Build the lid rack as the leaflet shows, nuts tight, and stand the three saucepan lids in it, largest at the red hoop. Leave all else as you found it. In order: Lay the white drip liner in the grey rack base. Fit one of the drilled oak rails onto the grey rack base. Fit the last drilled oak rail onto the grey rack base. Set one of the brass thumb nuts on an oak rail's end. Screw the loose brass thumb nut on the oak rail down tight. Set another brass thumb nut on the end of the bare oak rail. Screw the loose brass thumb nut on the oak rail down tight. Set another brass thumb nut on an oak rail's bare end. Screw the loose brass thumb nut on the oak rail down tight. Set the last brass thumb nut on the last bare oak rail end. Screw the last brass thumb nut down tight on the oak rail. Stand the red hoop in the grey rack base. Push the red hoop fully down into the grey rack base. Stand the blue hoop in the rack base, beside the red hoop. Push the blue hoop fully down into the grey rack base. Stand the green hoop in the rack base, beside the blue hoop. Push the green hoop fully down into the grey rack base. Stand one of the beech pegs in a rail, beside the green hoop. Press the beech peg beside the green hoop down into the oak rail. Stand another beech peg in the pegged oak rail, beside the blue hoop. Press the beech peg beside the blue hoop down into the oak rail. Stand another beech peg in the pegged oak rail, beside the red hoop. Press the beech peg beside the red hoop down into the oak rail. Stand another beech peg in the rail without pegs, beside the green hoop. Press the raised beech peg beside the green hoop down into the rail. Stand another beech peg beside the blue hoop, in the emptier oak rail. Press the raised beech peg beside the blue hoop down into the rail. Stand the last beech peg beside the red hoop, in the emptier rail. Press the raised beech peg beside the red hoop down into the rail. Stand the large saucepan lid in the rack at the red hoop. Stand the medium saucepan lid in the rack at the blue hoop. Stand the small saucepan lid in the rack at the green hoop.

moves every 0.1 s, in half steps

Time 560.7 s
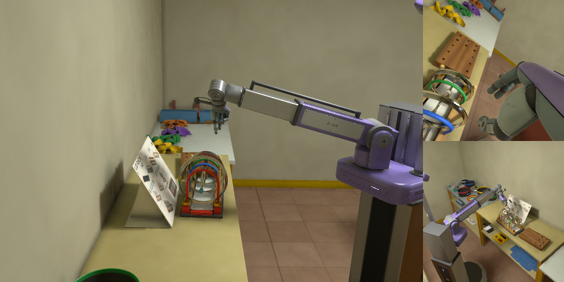C517 R507621677502600504515496599040t515521622i524575623m506575623r491531579l482532570e530578648

hold
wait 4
R499498502
hold
hold
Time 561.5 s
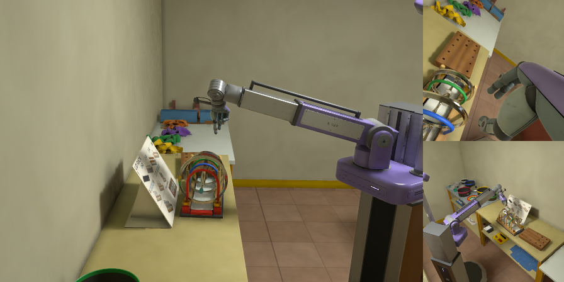C517 R507621678502600504515496599040t515521622i524575623m506575623r491531579l482532570e530578648

hold
hold
hold
hold
